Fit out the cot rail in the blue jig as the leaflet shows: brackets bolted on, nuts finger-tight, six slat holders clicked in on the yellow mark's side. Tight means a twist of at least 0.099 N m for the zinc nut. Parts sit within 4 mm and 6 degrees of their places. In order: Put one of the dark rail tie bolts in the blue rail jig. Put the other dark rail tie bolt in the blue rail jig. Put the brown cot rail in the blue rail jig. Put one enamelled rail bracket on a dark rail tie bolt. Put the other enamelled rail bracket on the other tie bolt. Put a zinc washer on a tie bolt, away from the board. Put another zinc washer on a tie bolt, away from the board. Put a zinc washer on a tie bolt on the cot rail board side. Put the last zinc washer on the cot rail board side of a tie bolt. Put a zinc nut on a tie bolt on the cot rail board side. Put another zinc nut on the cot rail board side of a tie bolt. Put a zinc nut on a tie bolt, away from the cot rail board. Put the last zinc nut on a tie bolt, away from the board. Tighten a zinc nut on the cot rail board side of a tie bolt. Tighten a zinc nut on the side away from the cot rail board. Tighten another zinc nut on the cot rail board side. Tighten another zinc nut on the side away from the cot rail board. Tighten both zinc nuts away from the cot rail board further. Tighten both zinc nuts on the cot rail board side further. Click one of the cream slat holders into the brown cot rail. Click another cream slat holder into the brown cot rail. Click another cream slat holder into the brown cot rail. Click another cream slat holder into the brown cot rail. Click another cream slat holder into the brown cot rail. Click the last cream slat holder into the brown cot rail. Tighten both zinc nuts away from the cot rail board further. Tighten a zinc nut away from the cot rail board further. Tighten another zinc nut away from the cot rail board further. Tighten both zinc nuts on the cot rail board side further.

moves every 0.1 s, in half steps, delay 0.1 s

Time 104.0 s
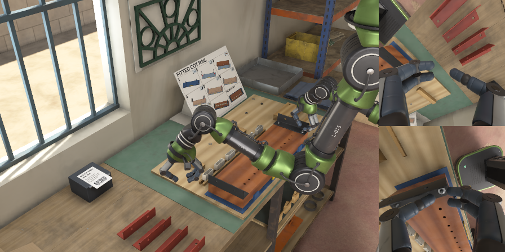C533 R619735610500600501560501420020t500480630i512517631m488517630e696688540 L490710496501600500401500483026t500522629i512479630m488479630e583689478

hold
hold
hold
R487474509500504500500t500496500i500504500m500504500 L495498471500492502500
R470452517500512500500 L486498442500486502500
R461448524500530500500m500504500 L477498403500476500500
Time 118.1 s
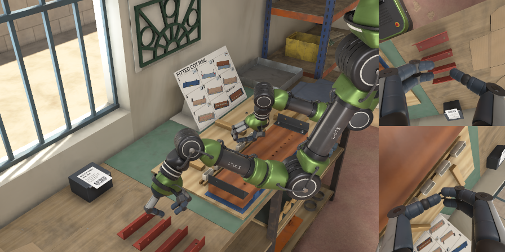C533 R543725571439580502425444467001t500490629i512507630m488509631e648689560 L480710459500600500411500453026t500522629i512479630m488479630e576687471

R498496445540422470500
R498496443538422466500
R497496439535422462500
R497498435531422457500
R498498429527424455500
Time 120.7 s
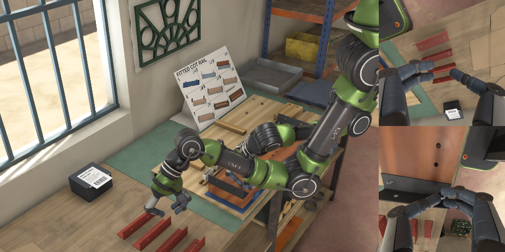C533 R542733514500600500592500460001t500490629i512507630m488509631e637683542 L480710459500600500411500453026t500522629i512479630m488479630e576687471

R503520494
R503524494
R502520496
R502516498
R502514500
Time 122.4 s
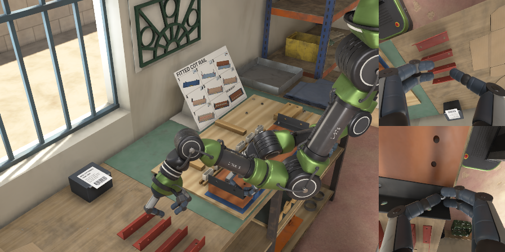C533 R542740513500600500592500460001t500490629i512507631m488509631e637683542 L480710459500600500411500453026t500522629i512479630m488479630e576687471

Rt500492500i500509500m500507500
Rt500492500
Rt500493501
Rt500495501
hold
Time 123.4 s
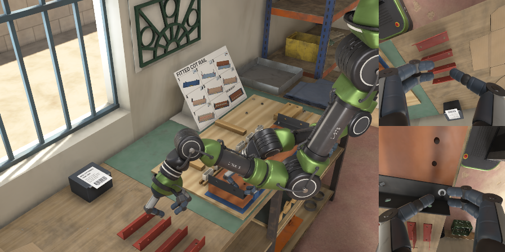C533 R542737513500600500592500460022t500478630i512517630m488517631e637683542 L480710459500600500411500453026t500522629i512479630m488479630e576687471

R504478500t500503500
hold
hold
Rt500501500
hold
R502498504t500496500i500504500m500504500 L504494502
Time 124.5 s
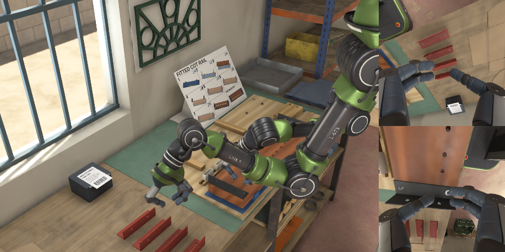C533 R540730521500600500590499456026t500478630i512521631m488521631e636683543 L481701463498600500410498457026t500522629i512479630m488479630e575687471

R473466628500526500500 L518382554499514506500
R470462640502528500500 L518382554499514506500
R469460645502530500500 L518388550500514504500
R467460647502530500500 L517404542500512504500
R467458649500530502500 L514424534
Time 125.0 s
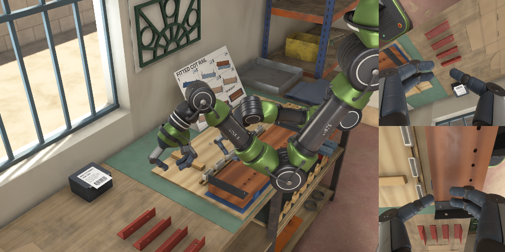C533 R533723548500600500579499439026t500478630i512521631m488521631e632682551 L484678474493600499406494466026t500522629i512479630m488479630e567684475

R469460649502528500500 L510452521500506502500
R469458649502528500500
R469460649502530500500
R469458647502530502500
R470460643502530502500
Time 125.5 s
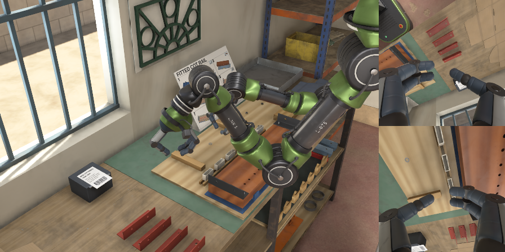C533 R525715580500600500564500423026t500478630i512521631m488521631e623677560 L485670477492600499405492469026t500522629i512479630m488479630e562681477

R472462638502528500500
R477468616500522500500
R484474591500518500500
R488480569500514502500
R490482555502512502500
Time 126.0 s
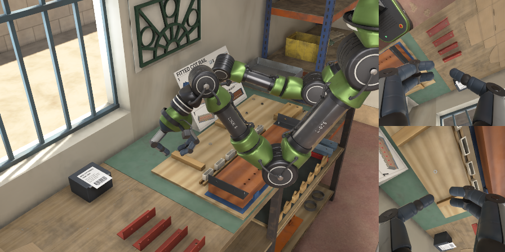C533 R519709605500600499550499413026t500478630i512521631m488521631e612668571 L485670477492600499405493469026t500522629i512479630m488479630e562681477

R494486538
hold
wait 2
R504498500500500500500
hold
hold
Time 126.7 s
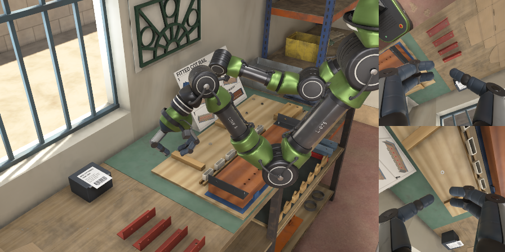C533 R518707611500600500546500411026t500478630i512521631m488521631e609665575 L485670477492600499405493469026t500522629i512479630m488479630e562681477

hold
R504498500 L504496502
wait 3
L504498500
R504504500e498504502 L504504500e498506502
R504516500e498516502 L504516498e498516502
R504532500e498530502 L504532500e498532502
R504546500e498542502 L504546500e500544502
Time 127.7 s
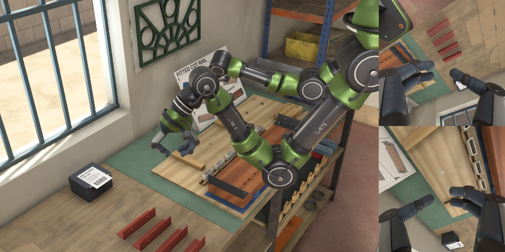C533 R518708611500600500546500411026t500478630i512521631m488521631e610666575 L486672477492600499405493469026t500522629i512479630m488479630e562682477

R502560500e498548500 L502558500e504554500
R502560500e498552500 L502560500e504556500
R502560500e498552500 L504560500e502556500
R504554500e498552500 L504554500e500554502
R504554500e498552502 L504552500e498552502
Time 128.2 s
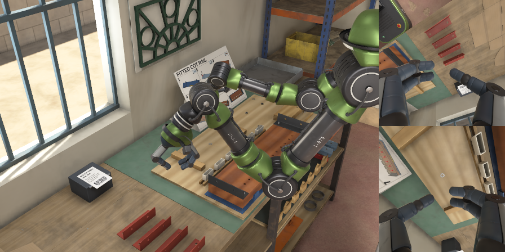C533 R518721611500600500546500411026t500478630i512521631m488521631e610676575 L485684477493600499405493469026t500522629i512479630m488479630e563693477

R504552500e498550502 L504550500e498552502
R502552500e496550502 L504552500e498552502
R502550500e496550502 L502552500e498552502
R502550500e496550502 L502550500e496552502
R504550498e498550502 L502550500e496552502
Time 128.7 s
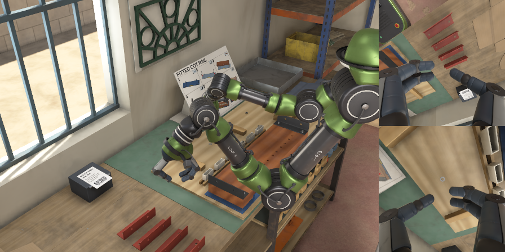C533 R518732611500600500546500411026t500478630i512521631m488521631e610688575 L486696478493600499405493469026t500522629i512479630m488479630e563705477

R504550500e498550500 L504550498e496552502
R504552500e498550502 L504552498e498552502
R502552500e498550502 L504550500e498552502
R502546500e496550502 L502544500e492550503
R502532500e496544502 L502532500e488542503
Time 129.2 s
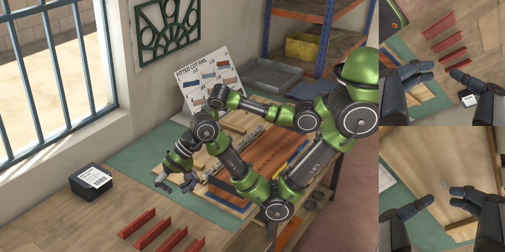C533 R518744611500600500546500411026t500478630i512521631m488521631e610699575 L486707477493600499405493469026t500522629i512479630m488479630e563716477

R502516500
L504506500
hold
hold
hold
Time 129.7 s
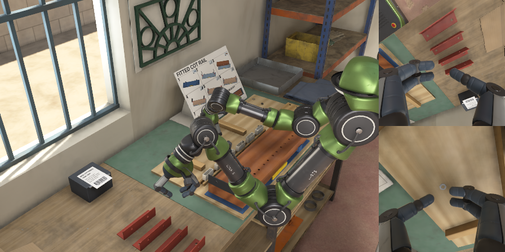C533 R518747611500600500546500411026t500478630i512521631m488521631e609705575 L486710477492600499405493469026t500522629i512479630m488479630e562722477

hold
R504500500
R504508500
R504524498
R504538498
R504542498
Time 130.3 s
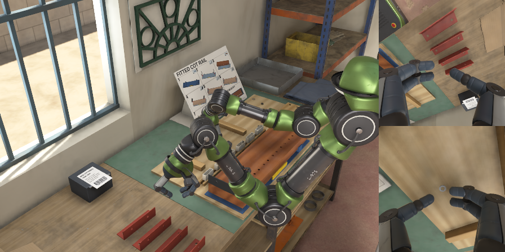C533 R518749611500600500546500411026t500478630i512521631m488521631e610705575 L486710477492600499405493469026t500522629i512479630m488479630e562722477

R504538498
R504528500
R504518500
R504508500500500500500
hold
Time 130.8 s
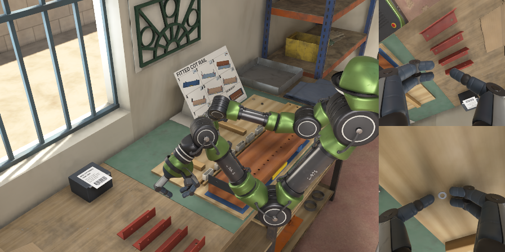C533 R518756611500600500546500411025t500478629i512521631m488521631e611706574 L486710477492600499405493469026t500522629i512479630m488479630e562722477

hold
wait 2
Rt500504501i500495500m500495500
hold
Ri500495500m500495500
Rt500504501i500495500m500494500
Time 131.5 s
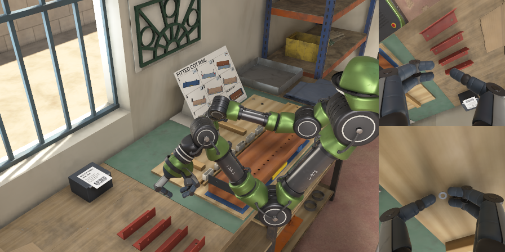C533 R518756611500600500546500411018t500482629i512517631m488517631e611706574 L486710477492600499405493469026t500522629i512479630m488479630e562722477

Rt500504500i500495500m500495499
Rt500505500i500495500m500495499
Rt500504500i500495500m500495500
Rt500504501i500495500m500495500
Rt500504501i500495500m500495500
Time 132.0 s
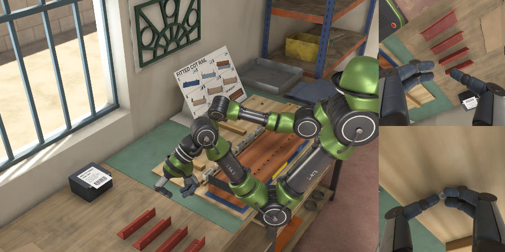C533 R518756611500600500546500411006t500488629i512511631m488511631e611706574 L486710477492600499405493469026t500522629i512479630m488479630e562722477

Rt500504501i500495500m500495500
Rt500502501i500495500m500496500
Rt500501499i500498499m500499499
Rt500503498i500498498m500498498
Ri500498497
Rt500504498i500496498m500496498
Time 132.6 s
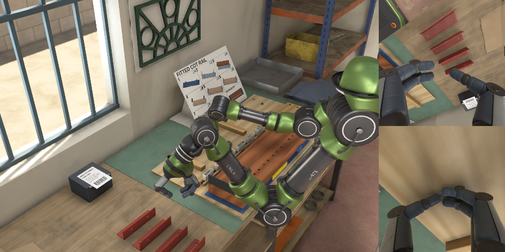C533 R518756611500600500546500411001t500489629i512508631m488508631e611706574 L486710477492600499405493469026t500522629i512479630m488479630e562722477

hold
hold
hold
hold
R504494500
R504484498
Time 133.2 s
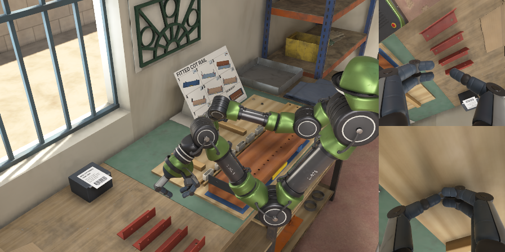C533 R518756611500600500546500411001t500489629i512508631m488508631e611706574 L486710477492600499405493469026t500522629i512479630m488479630e562722477

R502470498
R501458492500498500500
R503456460500490500500
R503458420500480500500
R504462380500470500500
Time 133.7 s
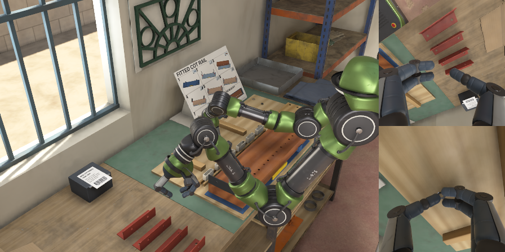C533 R518749608500600500549500413001t500489630i512507631m488507631e610706574 L486710478492600499405493469026t500522629i512479630m488479630e562722477

R504464356500464500500
R504466343500462500500
R504468339500462500500
R504468339498460500500
R504468339498460500500
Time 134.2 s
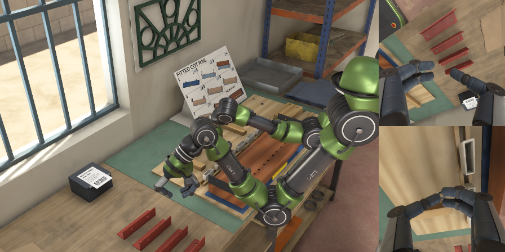C533 R519742577500600501570501428001t500489630i512507631m488507631e614711562 L486710477492600499405493469026t500522629i512479630m488479630e562722477

R504468339498460500500
R504468343500462500500
R504470356498464500500
R502474375498468500500
R503478402498476500500
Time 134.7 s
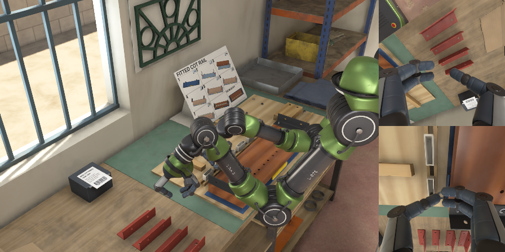C533 R520736544500600500587500451001t500489630i512507631m488507631e615711549 L486710477492600499405493469026t500522629i512479630m488479630e562722477

R502484428500482500500
R503490456
hold
R503496494498498500500
hold
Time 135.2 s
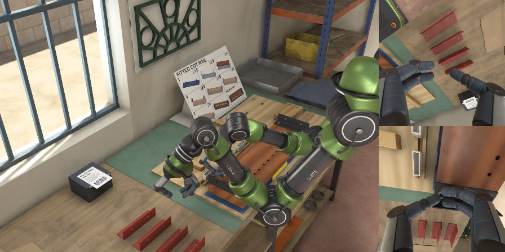C533 R520733532500600501592500460001t500489630i512507631m488507631e614710544 L486710477492600499405493469026t500522629i512479630m488479630e562722477

hold
hold
R502512496
R501524492
R503530492
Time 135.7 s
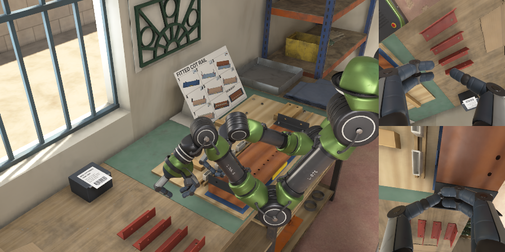C533 R520734531500600500592500460001t500489630i512507631m488507631e614710544 L486710477492600499405493469026t500522629i512479630m488479630e562722477

R502524496
R502522498
R502518500
R504512500
R504506500
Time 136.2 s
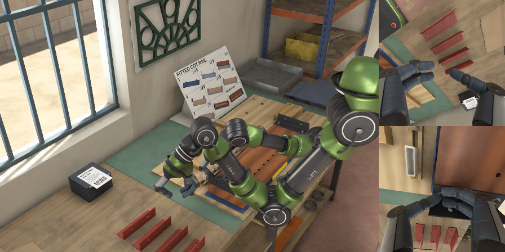C533 R519739530500600500592500460001t500489630i512507631m488507631e615711544 L486710477492600499405493469026t500522629i512479630m488479630e562722477

hold
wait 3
Ri500497498m500498499
Rt500501499i500501499m500501499
Rt500496499i500506499m500507499
Rt500493500i500509500m500510500
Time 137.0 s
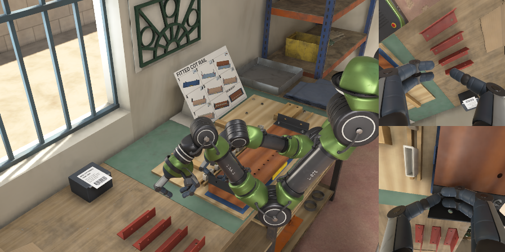C533 R520740530500600500592500460001t500489629i512508631m488507630e616711544 L486710477492600499405493469026t500522629i512479630m488479630e562722477

Rt500492500i500509500
Rt500495501
Rt500498500
Ri500501500
R502494500
R502480500
